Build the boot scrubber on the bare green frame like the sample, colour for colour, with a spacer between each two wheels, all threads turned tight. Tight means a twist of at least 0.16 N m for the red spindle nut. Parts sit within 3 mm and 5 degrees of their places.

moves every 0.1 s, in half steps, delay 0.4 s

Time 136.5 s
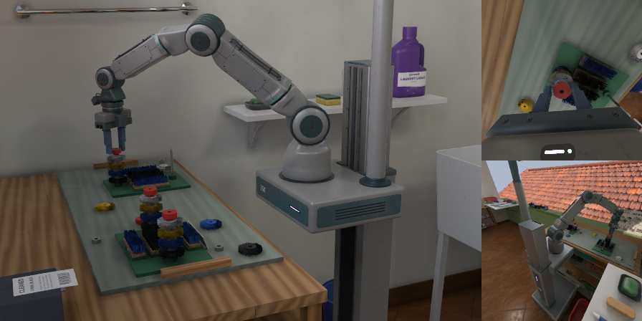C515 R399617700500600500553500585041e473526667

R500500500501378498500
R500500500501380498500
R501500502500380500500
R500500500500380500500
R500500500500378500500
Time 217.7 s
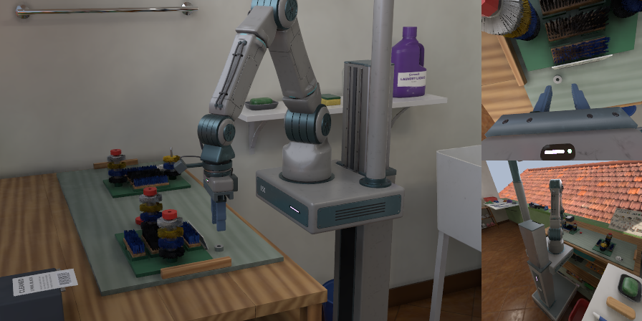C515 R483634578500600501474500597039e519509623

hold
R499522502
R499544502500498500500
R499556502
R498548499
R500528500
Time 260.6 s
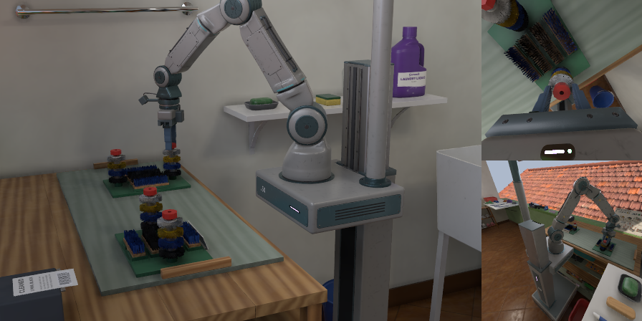C515 R441618717499600500507500600041e498506677

R500500500500380500500e508498517
R498500499500380500500
R501500498500378500500
R500500500500378500500
R499500502500378500500
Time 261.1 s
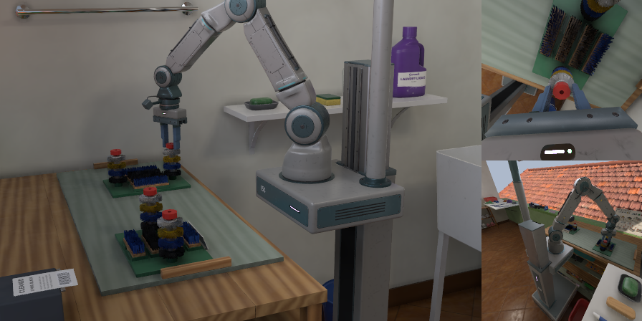C515 R441618717500600500417500556041e501506684

R500500500500388500500
R500500500500426500500
hold
hold
R500500500500500500500
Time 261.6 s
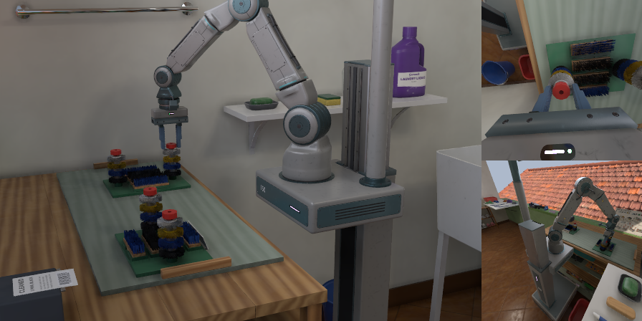C515 R441618717500600499410500456041e504506689

hold
hold
R500500500500500500460
hold
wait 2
R500500500500526500500
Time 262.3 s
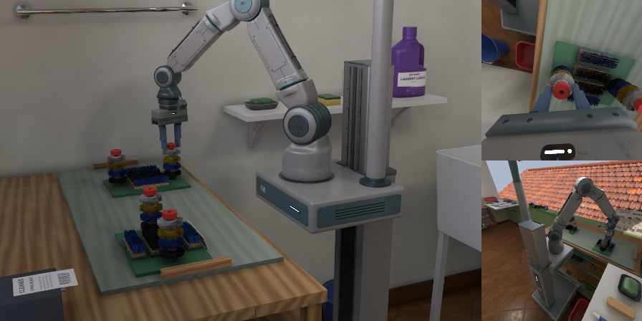C515 R441618717500600499423500436041e505506691

R500500500500570500500
R500500500500606500500
R500500500500620500500
R500500500500620500500
R500498500500620500500
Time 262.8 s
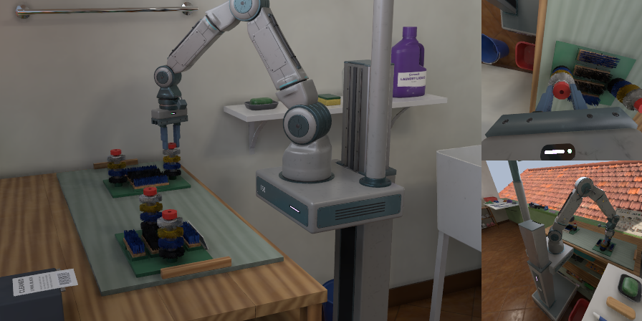C515 R441618717500600499420500441033e504506691

R498498499500622500500
R498498499502622501500
R498498499501622502500
R498498499499620502500
R498498499499620502500
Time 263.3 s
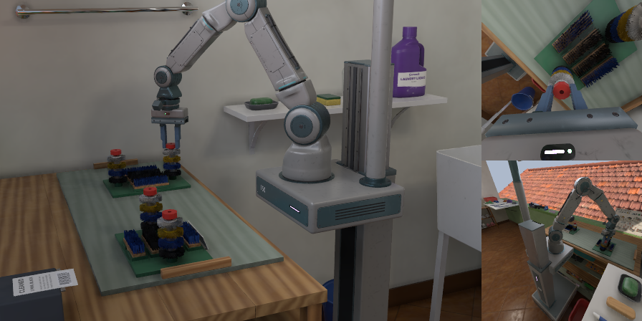C515 R441618717500600500406500533033e502506685

R498498499501622502500
R498498501501622502500
R498498501501622502500
R498498501502620501500
R498498501502620501500
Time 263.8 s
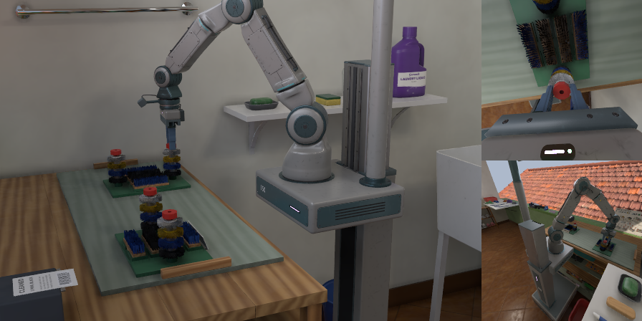C515 R441618717500600499482501598033e499506679

R498498501501620502500
R499498502501622502500
R499498502501622502500
R499498502499622502500e479514461
R499498502499622502500
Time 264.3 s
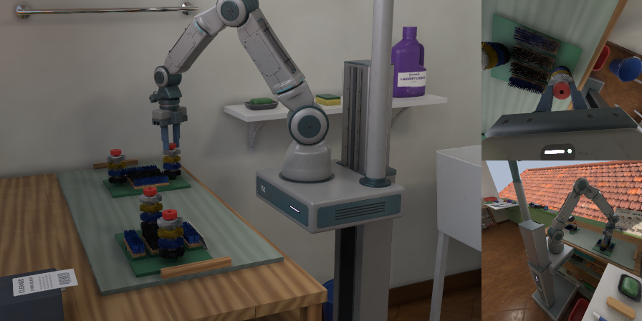C515 R441619716500600499576500565033e496507672

R499498502501620502500
R499498502502620501500
R501498502502622501500
R501498502502622501500
R502496501502620501500
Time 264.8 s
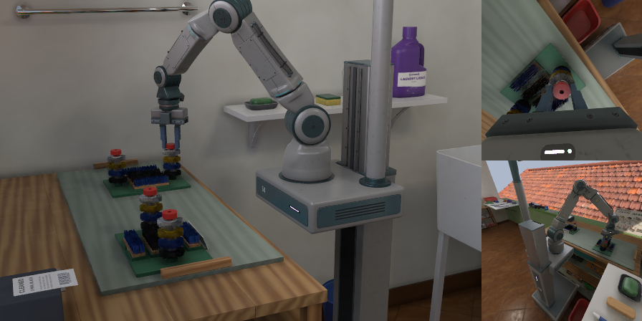C515 R441619716500600499594500466033e491511664

R502496501502596501500
R502496501502552501500
hold
hold
R502496501502500501510
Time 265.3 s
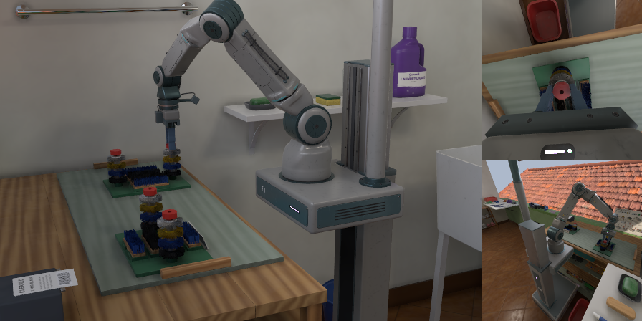C515 R440619717500600499518499402033e485516654

R502496501502500501508
hold
hold
R500502500500492500500
R500502500500456500500
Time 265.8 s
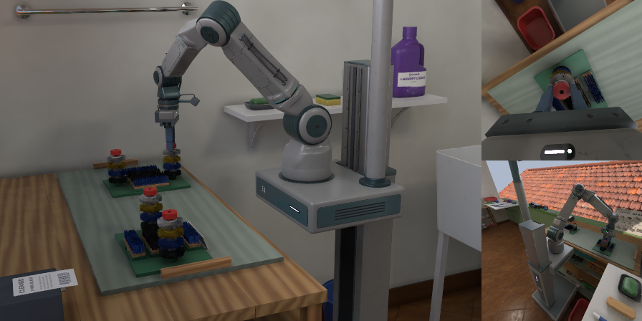C515 R440619717500600499495499400033e483518652

R500500500501416498500
R500500500501394498500
R500500500500388500500
R500500500498388499500
R500498500500388500500
